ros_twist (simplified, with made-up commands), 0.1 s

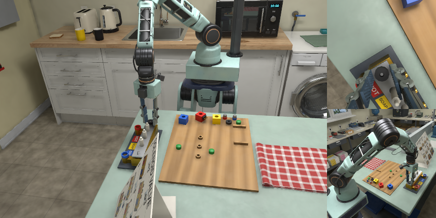R 474 -189 83, 0 -1 -100, 21 98 -1, 36. Base. Camera 1386 148 709, -82 -25 -51, -26 96 -5

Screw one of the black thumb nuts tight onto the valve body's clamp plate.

twist: {linear: {x: 0.000, y: 0.000, z: 0.000}, angular: {x: 0.00, y: 0.00, z: 0.00}}
gripper: {position: 0.000}
cmd_vel: {linear: {x: 0.000, y: 0.000}, angular: {z: 0.00}}
